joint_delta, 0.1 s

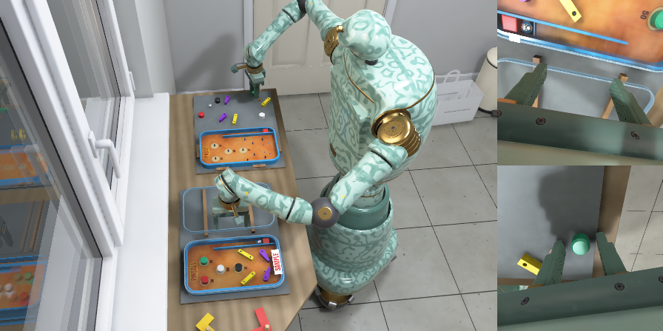R joints 28 91 -52 110 98 -68 34, 331 -485 27, 0 1 -100, 13 -99 -1, 42. L joints 65 25 -49 73 99 -129 -19, 579 217 90, -1 0 -100, 99 -14 -1, 84. Torso joints 302. Base. Camera 735 1130 1425, -15 -65 -75, -97 23 0

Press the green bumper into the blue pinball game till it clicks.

R500500500501498500501500 L500500500500499501499500 B500500500
